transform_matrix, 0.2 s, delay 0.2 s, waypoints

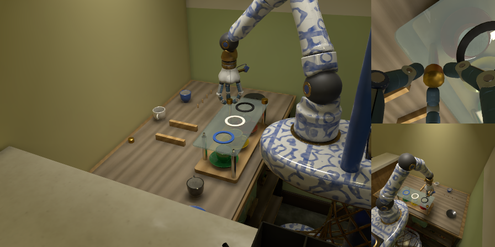R 429 -156 165, 0 0 -100, -48 87 0, 30, tips 0 -22 147, 20 12 147, -20 12 146. Base. Camera -21 1014 839, 42 -74 -53, -89 -46 -7
matrix: -0.875 -0.485 -0.001 0.429 -0.485 0.875 0.001 -0.156 0.001 0.001 -1.000 0.165; gripper: 0.030; thumb: 0.000 -0.022 0.147; index: 0.020 0.012 0.147; middle: -0.020 0.012 0.146
base: 0.000 0.000 0.000

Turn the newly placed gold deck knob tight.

matrix: -0.703 -0.711 0.002 0.428 -0.711 0.703 0.004 -0.157 -0.005 0.002 -1.000 0.164; gripper: 0.009; thumb: 0.000 -0.013 0.144; index: 0.012 0.007 0.144; middle: -0.009 0.006 0.144
